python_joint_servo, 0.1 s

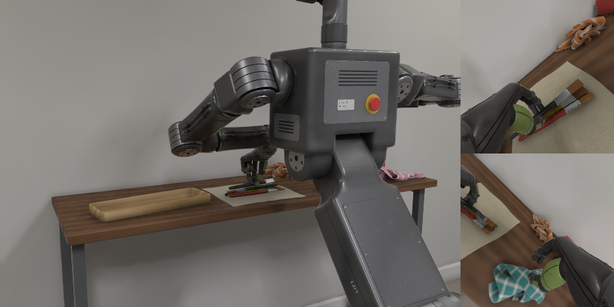R joints 28 85 -39 134 53 -57 46, 386 -300 129, 0 0 -100, 99 17 0, 25, tips 15 27 124, 24 66 126, 7 67 125, -10 40 66, -21 39 60. L joints 60 16 -93 112 12 -97 94, 430 -17 46, 17 3 -98, -98 -1 -17, 8, tips 15 -35 124, 24 -58 125, 6 -57 125, -10 -43 56, -22 -42 51. Torso joints 405. Base. Camera -835 729 376, 88 -45 -16, -46 -89 0
right.servo_j([0.490, 1.480, -0.688, 2.341, 0.927, -0.998, 0.810])
right.gripper.move(0.025)
right.move_thumb(0.015, 0.027, 0.124)
right.move_index(0.024, 0.066, 0.126)
right.move_middle(0.007, 0.067, 0.125)
right.move_ring(-0.010, 0.040, 0.066)
right.move_little(-0.021, 0.039, 0.060)
left.servo_j([1.048, 0.272, -1.620, 1.951, 0.218, -1.698, 1.632])
left.gripper.move(0.008)
left.move_thumb(0.015, -0.035, 0.124)
left.move_index(0.024, -0.058, 0.125)
left.move_middle(0.006, -0.057, 0.125)
left.move_ring(-0.010, -0.043, 0.056)
left.move_little(-0.022, -0.042, 0.051)
torso.move(0.405)
base.move(0.000, 0.000, 0.000)

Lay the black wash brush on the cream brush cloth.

right.move_middle(0.007, 0.068, 0.125)
right.move_ring(-0.010, 0.041, 0.066)
left.servo_j([1.046, 0.271, -1.629, 1.941, 0.212, -1.683, 1.623])
left.gripper.move(0.000)
left.move_thumb(0.015, -0.047, 0.120)
left.move_index(0.023, -0.053, 0.123)
left.move_middle(0.006, -0.051, 0.122)
left.move_ring(-0.010, -0.042, 0.056)
left.move_little(-0.021, -0.041, 0.051)
